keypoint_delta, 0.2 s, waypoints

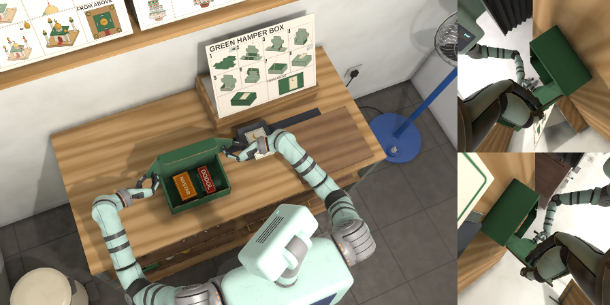R 79 1464 646, -83 27 49, -50 0 -86, 11, tips 13 22 105, 18 44 106, 3 46 105. L -182 1463 533, 21 27 94, -97 0 22, 0, tips 13 -31 103, 19 -42 104, 4 -45 104. Base. Camera 1604, 5 92 39, 100 -6 0

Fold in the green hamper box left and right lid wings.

R488502471514498515521498537t500504499i500499499m500501500 L530502489466499502467498508t504469482i496522486m500511494
